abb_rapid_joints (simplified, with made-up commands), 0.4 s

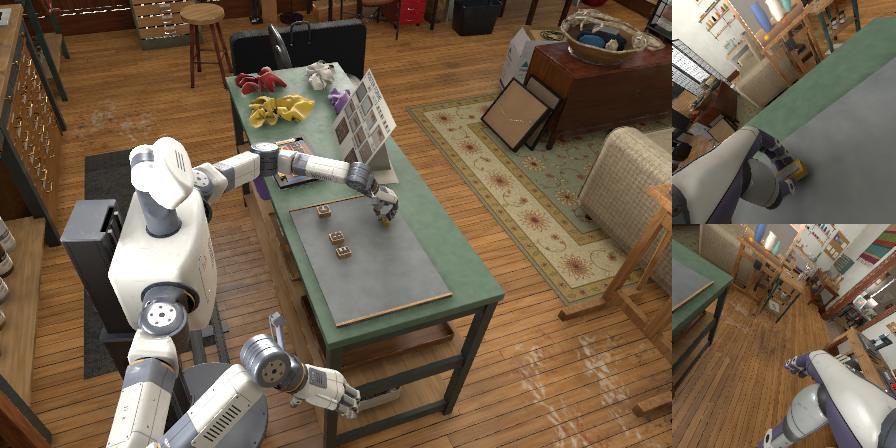R joints 84 95 -54 129 -92 83 -144, 403 -381 269, 0 0 -100, 100 0 0, 96, tips 15 -12 123, 21 106 124, 4 106 125, -13 107 122, -28 104 102. L joints 60 55 -60 84 48 -64 44, 662 395 39, 0 0 -100, -97 -26 0, 15, tips 15 -32 124, 24 -62 126, 6 -62 125, -9 -40 58, -21 -40 53. Torso joints 660. Base. Camera 363 -861 1249, 7 71 -70, 100 -7 3
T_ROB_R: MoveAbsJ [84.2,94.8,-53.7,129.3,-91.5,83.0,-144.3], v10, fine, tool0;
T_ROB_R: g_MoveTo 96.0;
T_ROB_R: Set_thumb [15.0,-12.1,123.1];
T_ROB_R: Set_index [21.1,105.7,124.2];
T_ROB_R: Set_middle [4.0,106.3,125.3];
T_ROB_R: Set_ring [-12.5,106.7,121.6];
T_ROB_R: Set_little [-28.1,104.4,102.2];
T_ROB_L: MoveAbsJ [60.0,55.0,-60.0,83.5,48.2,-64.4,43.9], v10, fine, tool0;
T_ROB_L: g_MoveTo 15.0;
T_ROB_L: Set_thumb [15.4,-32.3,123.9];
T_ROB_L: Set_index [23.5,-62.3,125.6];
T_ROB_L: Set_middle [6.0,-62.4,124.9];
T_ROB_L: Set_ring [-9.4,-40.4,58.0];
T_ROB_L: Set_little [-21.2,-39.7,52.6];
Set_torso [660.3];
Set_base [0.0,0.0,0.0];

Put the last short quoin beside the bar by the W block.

T_ROB_R: MoveAbsJ [84.2,94.7,-53.7,129.3,-91.6,83.1,-144.2], v10, fine, tool0;
T_ROB_L: MoveAbsJ [61.4,66.9,-58.3,91.1,57.9,-67.1,39.8], v300, fine, tool0;
T_ROB_L: g_MoveTo 0.1;
T_ROB_L: Set_thumb [17.1,-48.7,118.2];
T_ROB_L: Set_index [22.4,-53.8,122.5];
T_ROB_L: Set_middle [6.2,-54.2,121.8];
T_ROB_L: Set_ring [-10.4,-41.6,56.8];
T_ROB_L: Set_little [-21.1,-40.5,51.8];
